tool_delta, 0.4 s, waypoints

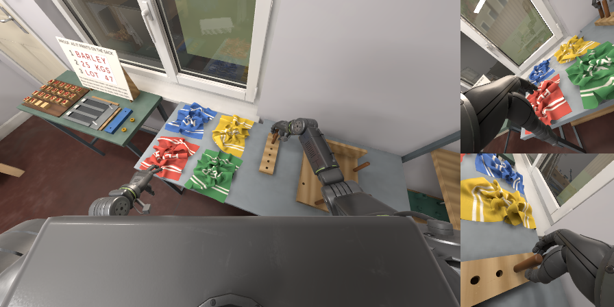R 241 662 460, 0 100 0, -44 0 90, 33, tips 12 16 105, 20 62 105, 6 63 106, -8 34 55, -18 33 50. L -297 595 191, 3 98 21, -13 21 -97, 81, tips 13 11 103, 20 -89 104, 5 -90 105, -8 -33 56, -18 -33 50. Base. Head 0 62. Camera 762, 0 88 47, 100 0 0

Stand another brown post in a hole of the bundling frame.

R500500500500500501488t500506500i500495500m500494500r500500500l500500500 L500500500t500500500i500500500m500500500r500500500l500500500 B500500500
